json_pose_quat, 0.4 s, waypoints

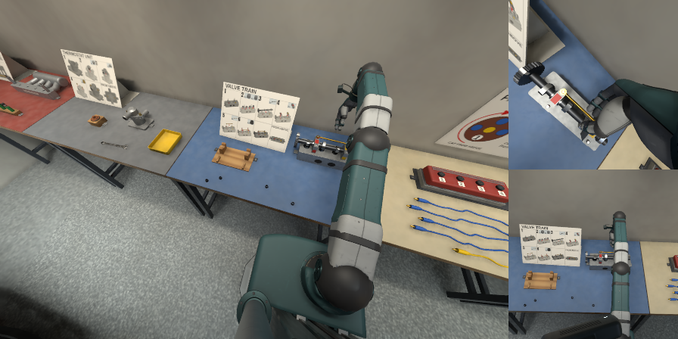R 700 -40 211, -62 0 -78, 78 0 -62, 20, tips 15 29 124, 21 65 125, 4 65 126. Base. Camera 8 191 780, 52 14 -84, 26 -97 0
{"arm": {"position": [0.700, -0.040, 0.211], "rotation": [0.234, -0.666, -0.669, 0.233], "gripper": 0.020, "thumb": [0.015, 0.029, 0.124], "index": [0.021, 0.065, 0.125], "middle": [0.004, 0.065, 0.126]}, "base": [0.000, 0.000, 0.000]}

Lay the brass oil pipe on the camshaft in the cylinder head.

{"arm": {"position": [0.700, -0.040, 0.213], "rotation": [0.235, -0.666, -0.669, 0.234], "gripper": 0.022, "thumb": [0.015, 0.026, 0.125], "index": [0.021, 0.070, 0.126], "middle": [0.004, 0.061, 0.123]}}
